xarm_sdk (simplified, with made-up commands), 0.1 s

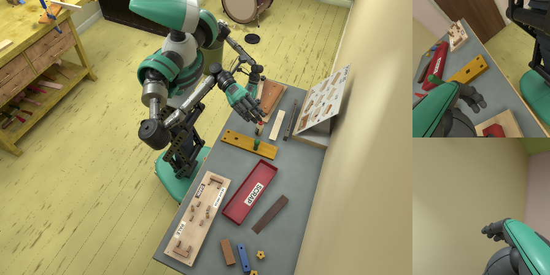R 480 -297 610, 81 -14 -57, 32 -71 63, 96, tips 15 -12 123, 21 106 124, 4 106 125, -13 107 122, -28 104 102. L 306 217 80, 0 1 -100, -2 100 1, 43, tips 16 -17 124, 24 -75 125, 6 -75 125, -10 -41 59, -22 -40 53. Base. Camera 593 -984 1375, -25 54 -81, 91 42 0
right.set_servo_cartesian([479.9, -296.7, 610.2, 132.2, -32.0, 54.3])
right.set_gripper_position(850)
right.move_thumb(15.0, -12.0, 123.1)
right.move_index(21.1, 105.7, 124.2)
right.move_middle(4.0, 106.3, 125.3)
right.move_ring(-12.5, 106.7, 121.6)
right.move_little(-28.1, 104.4, 102.2)
left.set_servo_cartesian([306.3, 216.7, 80.0, 179.3, 0.3, -178.7])
left.set_gripper_position(382)
left.move_thumb(15.7, -16.9, 124.2)
left.move_index(23.5, -75.2, 125.5)
left.move_middle(5.7, -74.8, 124.7)
left.move_ring(-9.6, -41.0, 59.2)
left.move_little(-21.7, -40.3, 52.8)
base.move(0.0, 0.0, 0.0)

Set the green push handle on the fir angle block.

right.set_servo_cartesian([479.3, -297.2, 610.1, 132.2, -32.0, 54.3])
right.move_thumb(14.9, -12.0, 123.1)
left.set_servo_cartesian([282.1, 175.8, 94.7, 179.4, -0.2, -169.2])
left.set_gripper_position(394)
left.move_thumb(15.3, -16.8, 124.2)
left.move_index(23.5, -76.3, 125.4)
left.move_middle(5.7, -75.8, 124.7)
left.move_ring(-9.6, -40.6, 64.5)
left.move_little(-21.6, -39.6, 56.0)
base.move(0.0, 0.1, 0.0)
